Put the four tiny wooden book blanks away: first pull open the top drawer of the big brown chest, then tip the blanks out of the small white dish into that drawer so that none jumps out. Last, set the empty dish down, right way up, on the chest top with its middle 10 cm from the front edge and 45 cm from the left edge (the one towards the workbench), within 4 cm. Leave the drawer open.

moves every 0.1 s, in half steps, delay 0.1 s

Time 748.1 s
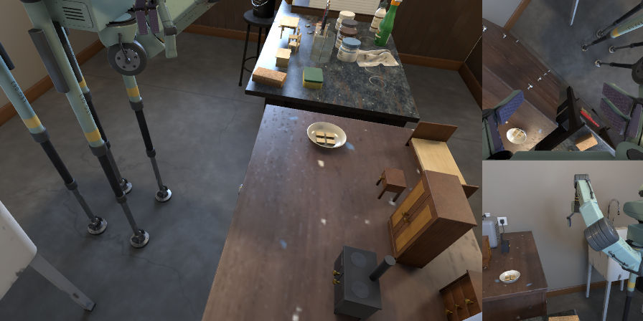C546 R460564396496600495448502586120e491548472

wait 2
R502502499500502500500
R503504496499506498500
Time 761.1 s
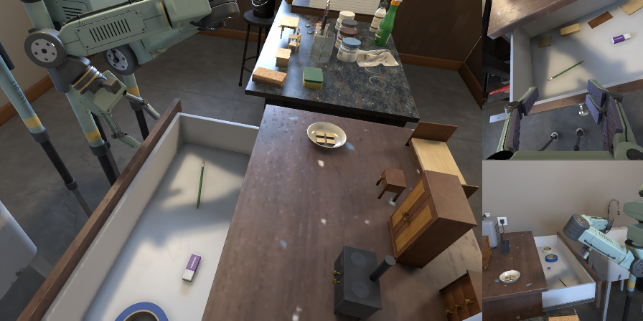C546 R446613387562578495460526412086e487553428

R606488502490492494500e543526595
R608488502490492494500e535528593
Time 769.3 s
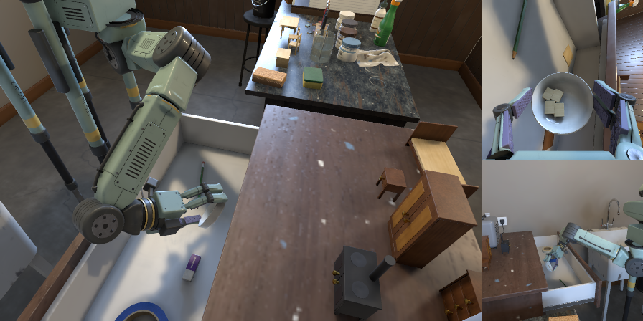C546 R486639347573550546551415510098e471570394

R500500500429452457500
R500498500431454458500
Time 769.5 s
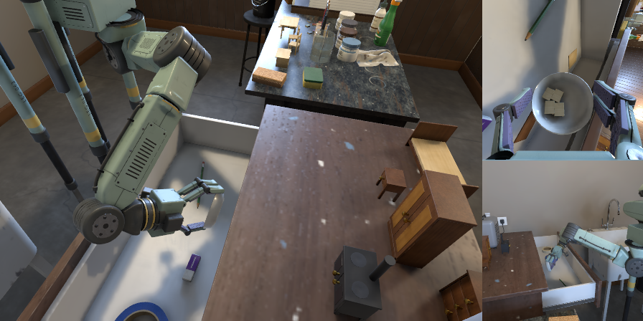C546 R486639347573550546530415543098e471570394

R500500500438458461500e497498499
R500500500443462463500
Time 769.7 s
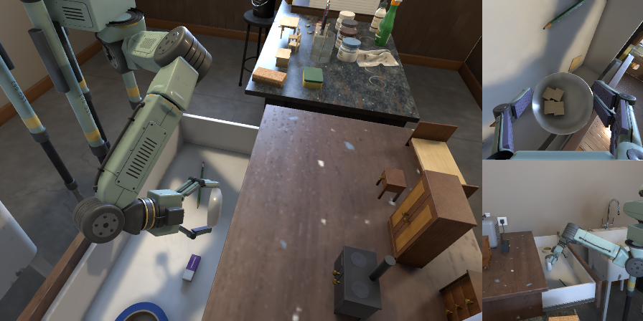C546 R486639347573550546502431572098e472570395

R500498500450464466500
R500500500455468472500
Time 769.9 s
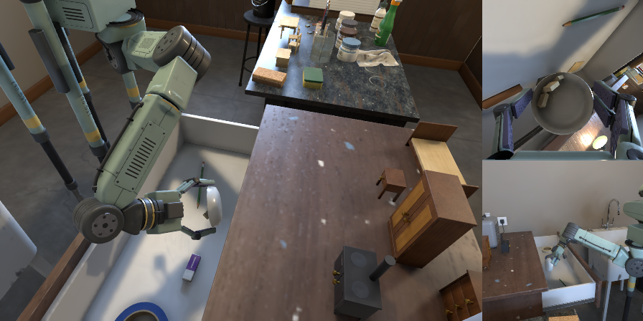C546 R486639347574550546487444582098e471570394

R500500500460474476500e497494499
R500500500469480481500
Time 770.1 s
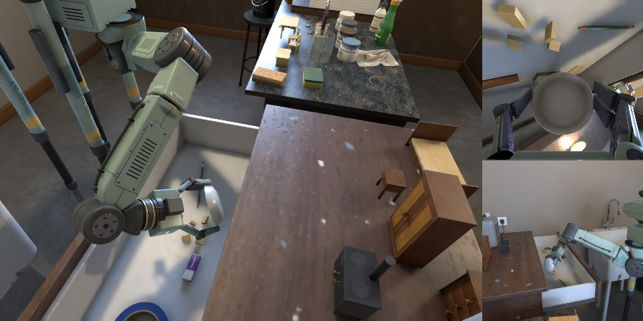C546 R486639347573550547471461587098e471571394

R500498500483488489500
R500500500
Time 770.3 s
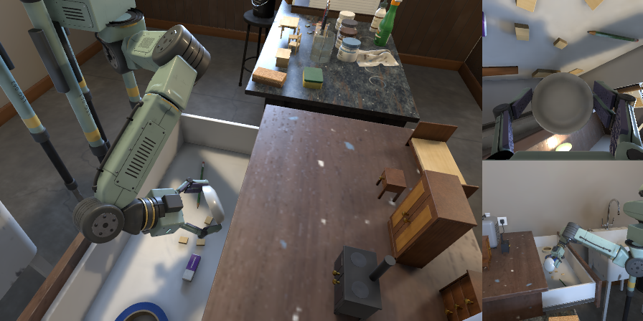C546 R486639347573550546460477589098e471570394

hold
R500500500499500498500
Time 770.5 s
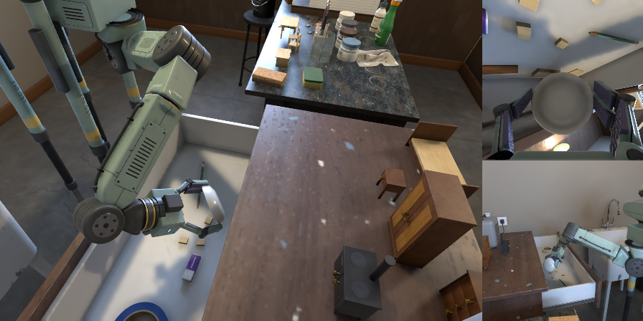C546 R486639347573550546459477589098e471570394

R500500500
hold
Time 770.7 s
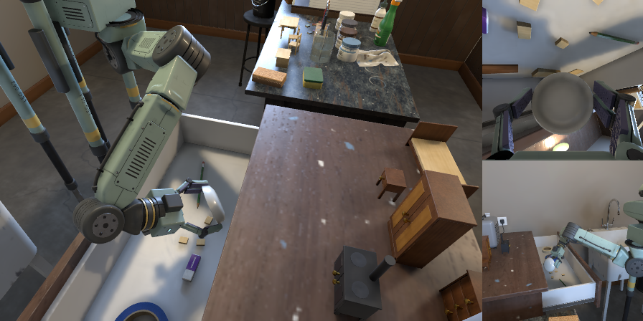C546 R486639347573550546459478589098e471570394

R500498500504502503500
R500498500521514514500
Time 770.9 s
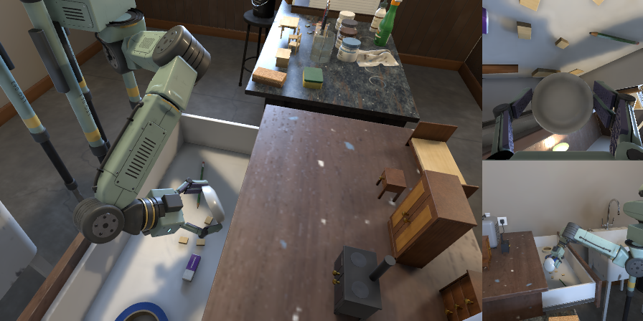C546 R486639347573550546459478589098e471570394

R500500500540526524500
R500500500559540536500
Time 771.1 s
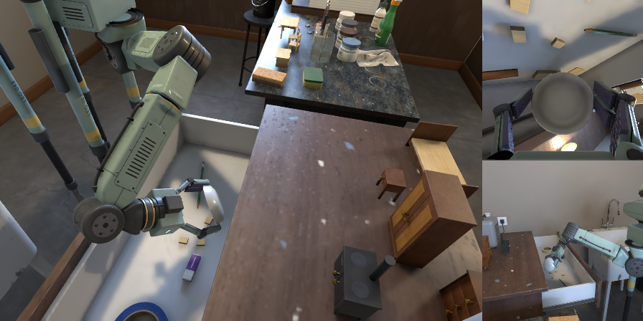C546 R486639347573550546464470589098e471570394

R500500500570548544500e498496501
R500500500576552547500
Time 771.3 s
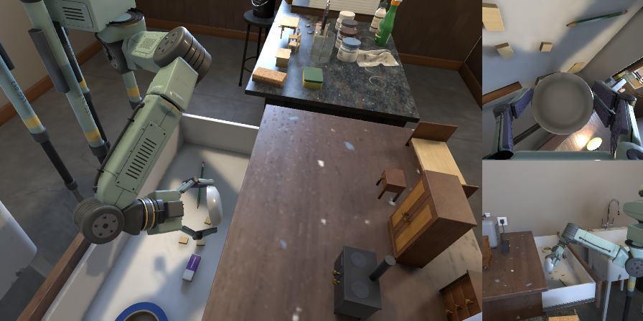C546 R486639347573550546489441580098e471570394

R499500498576552547500
R500500500577552549500e500498500
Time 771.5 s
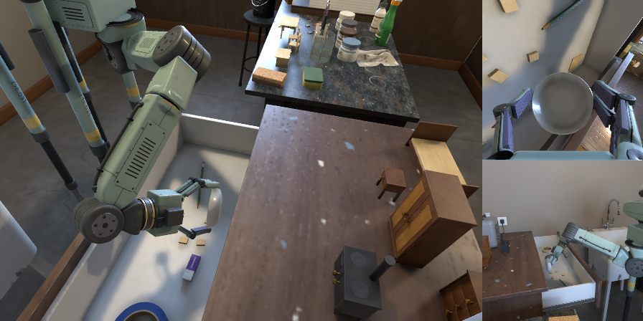C546 R486639347574550546509425566098e471570394

R500500500577552549500
R498498501576552547500
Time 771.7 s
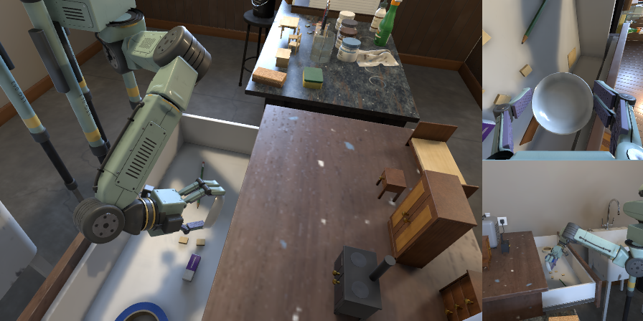C546 R486639347573550546541413528098e471570394

R500500500576552547500e497498499
R500500500576552547500
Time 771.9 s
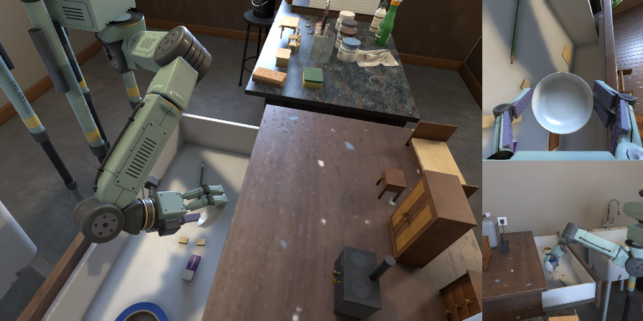C546 R486639347573550546559420493098e472570395

R499494498572550545500
R500470496553542535500e499478510
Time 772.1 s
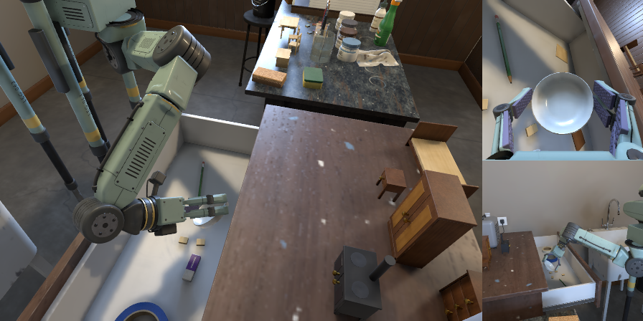C546 R486639347573550546567438459098e471570394

R500442488529530523500e496458518
R499426485519528522500e497450524
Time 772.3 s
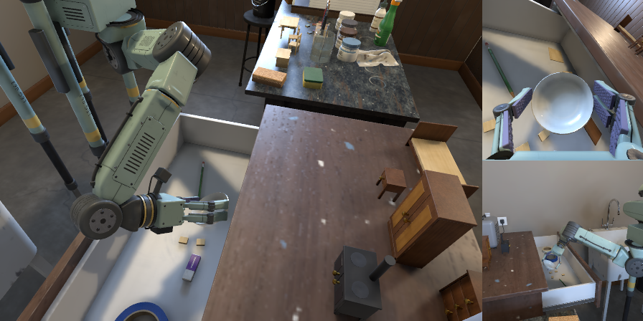C546 R486635346574551544566454441098e471568395

R499424485518528520500e497450527
R503426485518528520500e497456527
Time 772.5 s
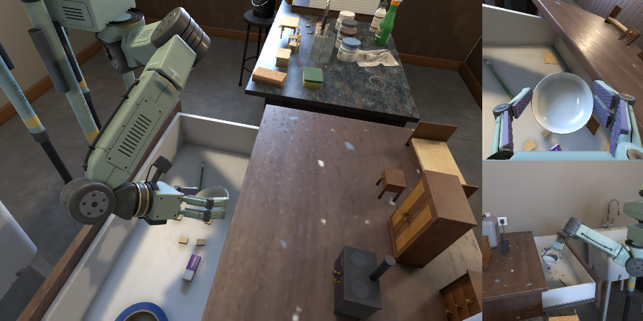C546 R486626344574554539563464431098e471563398

R507430483517526518500e497462524
R518438474517528518500e498470522
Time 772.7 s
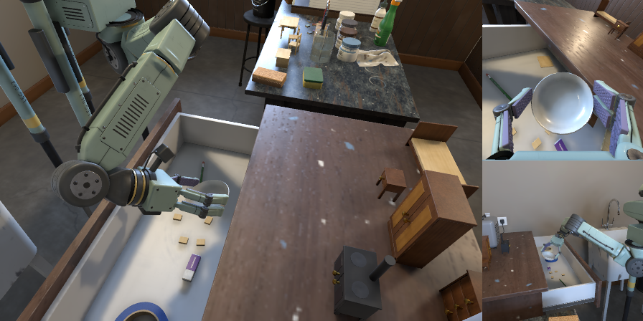C546 R486618342574557535558474423098e471558401

R532450467516530516500
R553466455514534513500
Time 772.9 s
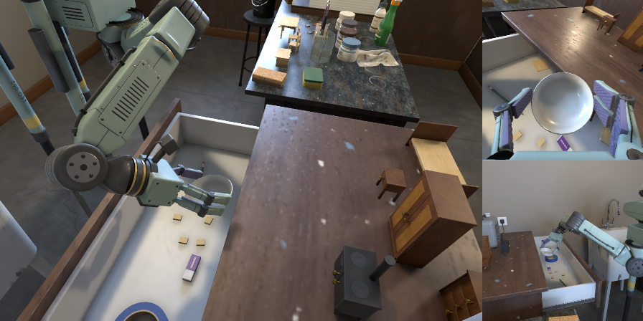C546 R489612339573561531550483415098e470554403

R571482446510534510500e522518506
R583494439509534509500e528534501
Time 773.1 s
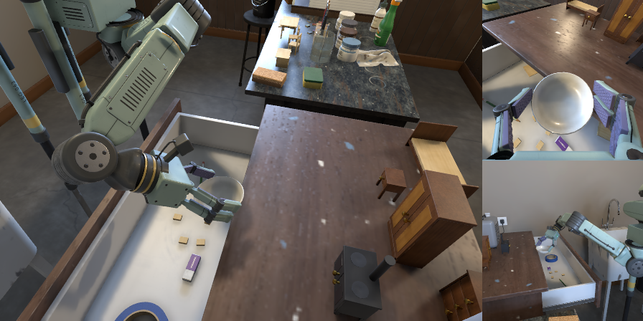C546 R493609335574562527542488410098e471554405

R590500435508536507500
R586502437506536506500e524536498
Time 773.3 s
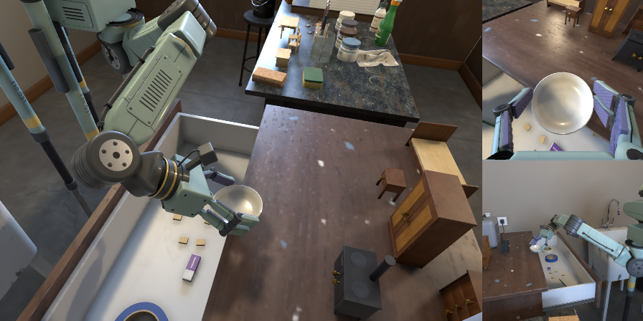C546 R504608327574565518528495404098e474557404

R579502441506534506500e520538496
R560512456505524504500
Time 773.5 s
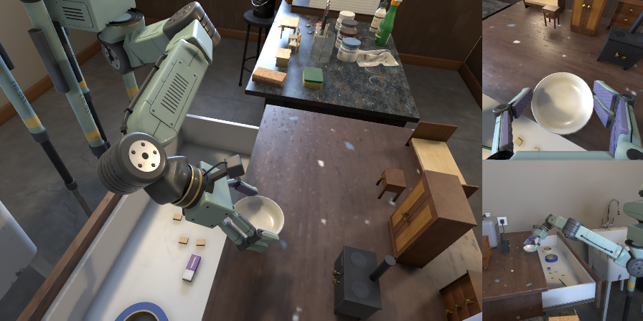C546 R514608320574567510516498401098e476561404

R540518469501514502500
R523524480500508500500
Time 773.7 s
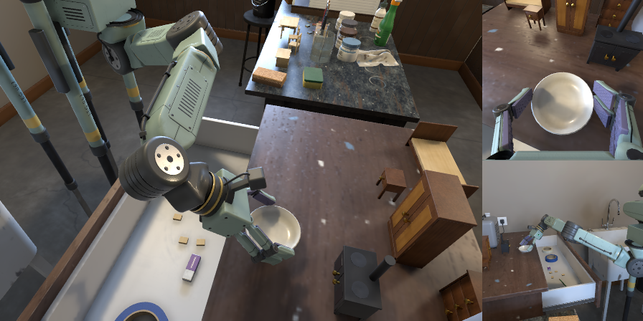C546 R520610316573568506508500400098e477565403

R515526490
R506518494
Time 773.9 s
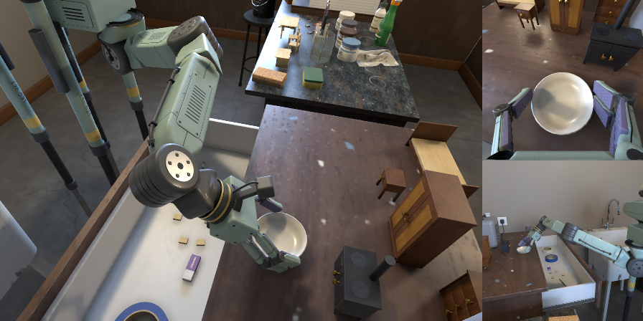C546 R522612314573568505506500400098e478567402

hold
hold
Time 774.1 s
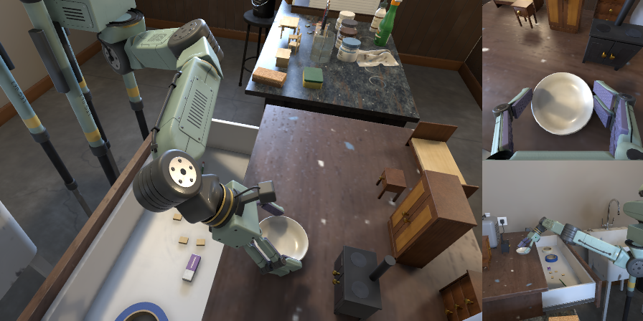C546 R523613314573568504506500400099e478569401

hold
R500504500500500500521
hold
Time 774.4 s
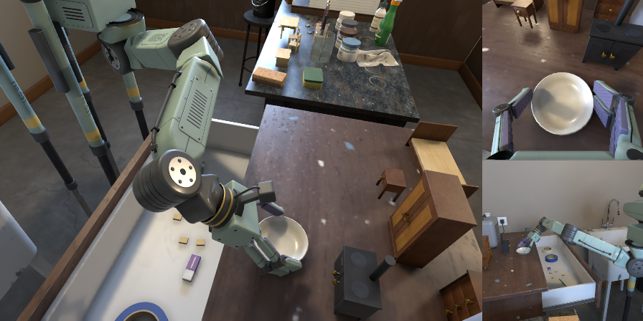C546 R522613314573568504506500400098e478569401

hold
hold
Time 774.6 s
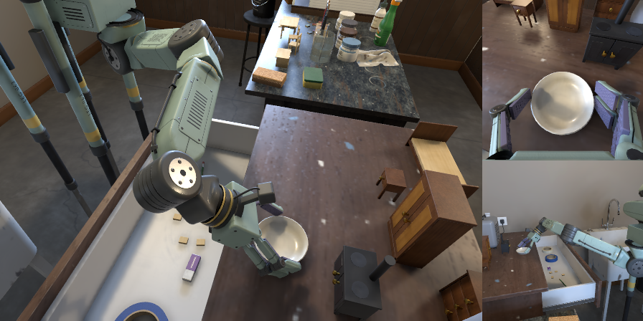C546 R522614314573568504506500400106e478569401

hold
hold
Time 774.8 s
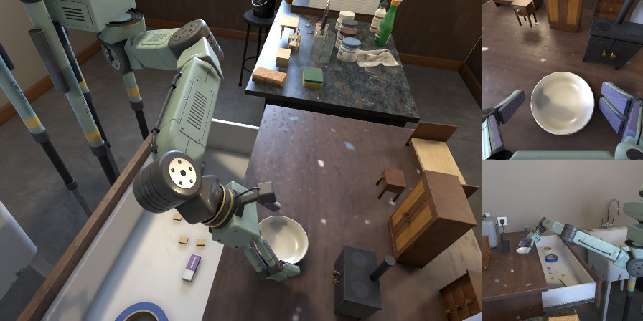C546 R522614314573568504506500400119e478569401

R494492501
R484476500
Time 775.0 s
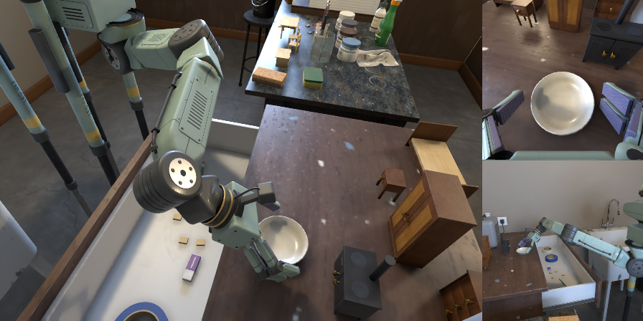C546 R522614314573568504506500400120e478569401

R471460497
R460446497e480470497
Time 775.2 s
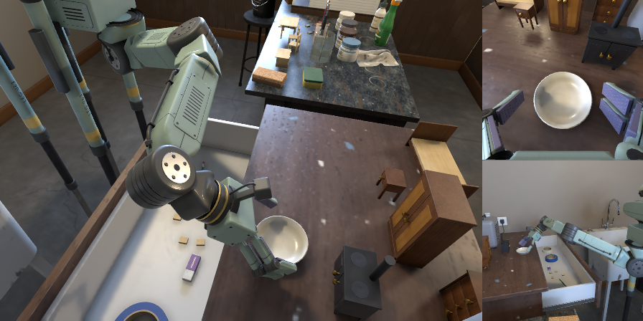C546 R520610314573568504506500400120e477568401

R455440497e476466497
R460444497e477472495
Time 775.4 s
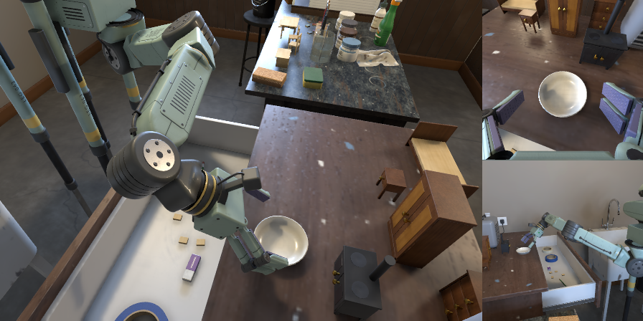C546 R515604313573568504506500400120e475565401

R470456498
R478470498
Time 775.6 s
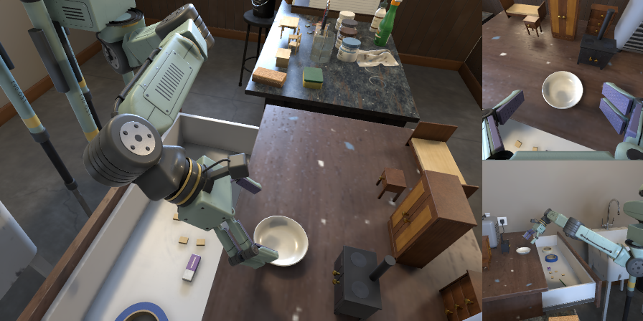C546 R511598313573568504506500400120e473561401

R486482499
hold
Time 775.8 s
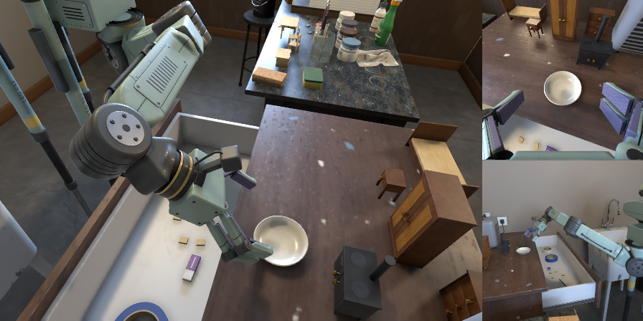C546 R509595313573568504506500400120e472560400

R500498500
hold
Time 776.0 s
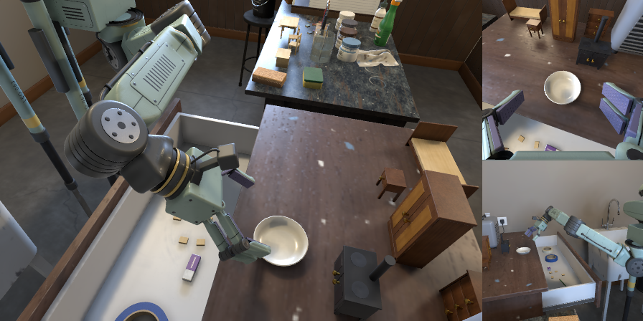C546 R509595313573568504506500400120e471559400

hold
hold
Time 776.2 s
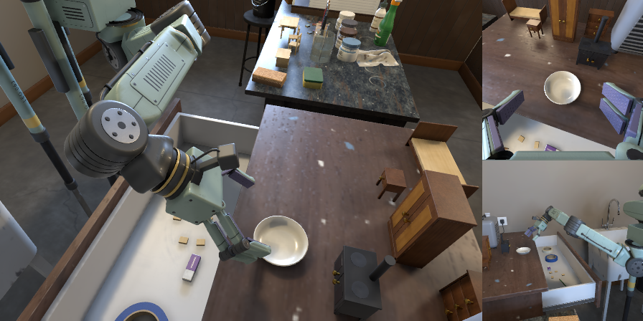C546 R509595313573568504506500400120e471559400

hold
hold
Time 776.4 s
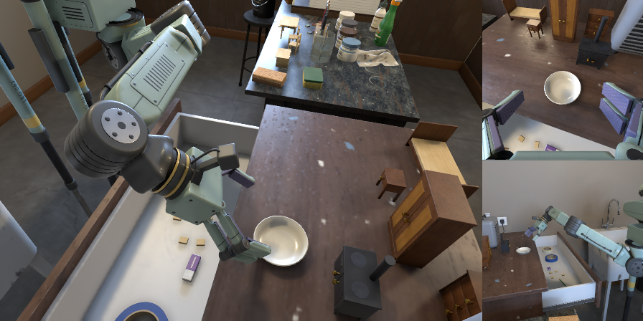C546 R509595313573568504506500400120e471559400

hold
hold
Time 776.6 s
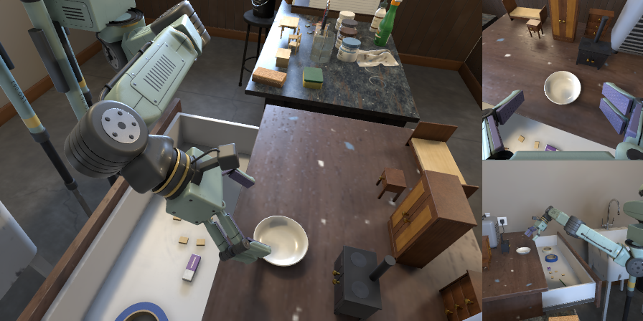C546 R509595313573568504506500400120e471559400

done
